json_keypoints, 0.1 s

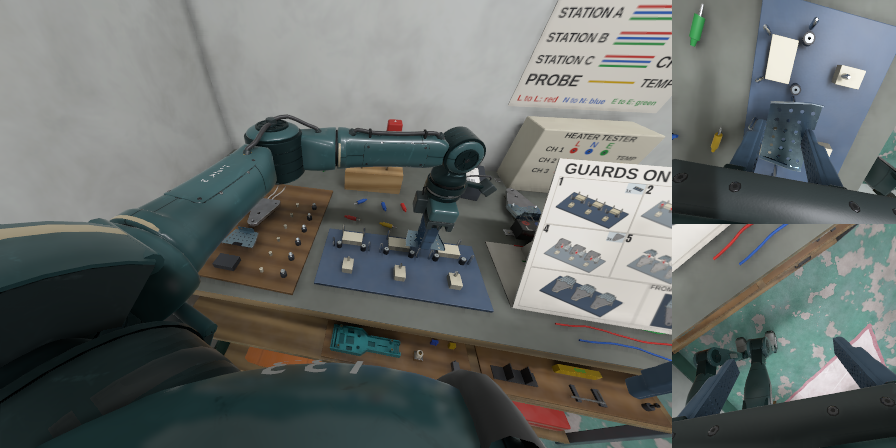R 346 -319 110, 0 0 -100, 0 -100 0, 110. L 515 38 77, 1 1 -100, -95 -32 -1, 42. Base. Head 29 43. Camera 102 41 451, 64 36 -68, 49 -87 0
{"right": {"points": [345.7, -319.2, 229.9, 346.0, -254.3, 109.9, 345.8, -384.3, 110.0]}, "left": {"points": [513.2, 37.7, 197.4, 485.4, 28.5, 77.0, 543.9, 48.5, 77.9]}, "base": [0.0, 0.0, 0.000], "head": [0.513, 0.751]}

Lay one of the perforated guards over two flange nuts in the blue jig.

{"right": {"points": [345.8, -319.6, 229.3, 346.0, -254.6, 109.4, 345.9, -384.6, 109.3]}, "left": {"points": [539.1, -3.5, 196.8, 514.9, -12.1, 76.3, 567.9, 5.9, 77.4]}}
